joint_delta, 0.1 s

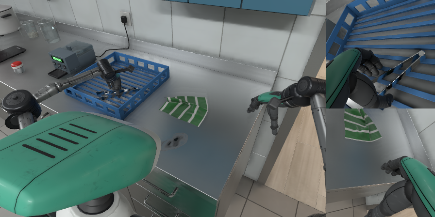R joints 122 51 -79 76 110 -80 -27, 633 -228 125, 0 0 -100, 57 82 0, 96, tips 15 -12 123, 21 106 124, 4 106 126, -13 107 122, -28 104 102. L joints 142 70 -119 96 67 -78 69, 612 443 19, -1 0 -100, -74 -67 1, 52, tips 15 -11 123, 20 -82 122, 4 -74 125, -13 -80 122, -27 -78 110. Torso joints 105. Camera 34 -266 652, 60 45 -66, 55 -83 -7

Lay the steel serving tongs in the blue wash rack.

Rt500500500i500500500m500500500r500500500 L500500500500500500500503t500501501i501503503m500496500r500501500l500497499
